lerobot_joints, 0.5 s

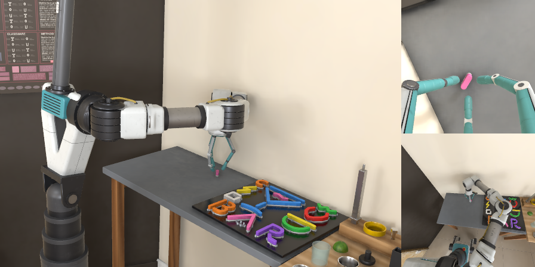R joints 96 30 -97 71 -88 83 90, 649 -109 35, 0 0 -100, -66 75 0, 38, tips 0 -25 200, 21 13 200, -22 13 199. Torso joints 267. Base. Camera -766 -1399 833, 67 66 -32, 71 -70 5
{"j1.pos": 96.0, "j2.pos": 29.8, "j3.pos": -96.8, "j4.pos": 71.3, "j5.pos": -88.3, "j6.pos": 83.2, "j7.pos": 89.8, "grip.pos": 21, "thumb_x.pos": 0.0, "thumb_y.pos": -25.3, "thumb_z.pos": 199.7, "index_x.pos": 21.4, "index_y.pos": 12.7, "index_z.pos": 199.7, "middle_x.pos": -21.8, "middle_y.pos": 12.9, "middle_z.pos": 199.3, "t1.pos": 267.1, "forward.pos": 0.0, "left.pos": 0.0, "turn_left.pos": 0.0}

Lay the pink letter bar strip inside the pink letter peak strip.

{"j1.pos": 94.7, "j2.pos": 29.3, "j3.pos": -97.3, "j4.pos": 70.4, "j5.pos": -89.2, "j6.pos": 82.1, "j7.pos": 89.1, "grip.pos": 11, "thumb_x.pos": 0.0, "thumb_y.pos": -14.0, "thumb_z.pos": 199.7, "index_x.pos": 12.2, "index_y.pos": 7.2, "index_z.pos": 199.7, "middle_x.pos": -14.5, "middle_y.pos": 8.1, "middle_z.pos": 199.3, "t1.pos": 267.1, "forward.pos": -0.1, "left.pos": -0.1, "turn_left.pos": 0.0}
